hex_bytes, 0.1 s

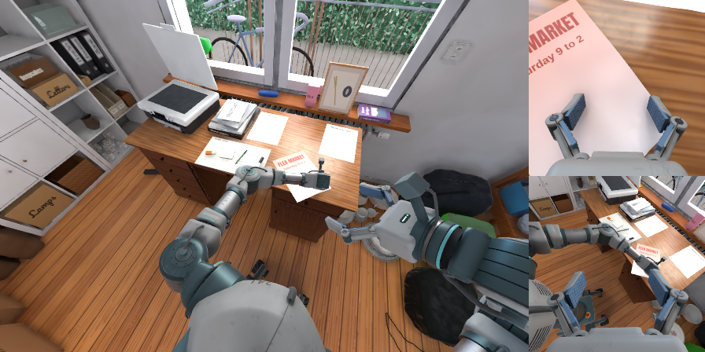R 166 334 158, -47 58 67, 76 -12 64, 96. L 276 805 537, 16 79 59, 97 0 -25, 96. Base. Camera 813, 0 82 57, 100 0 0

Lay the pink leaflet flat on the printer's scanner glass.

8008008008008008000007E680C7EE86C7DF772000800800800
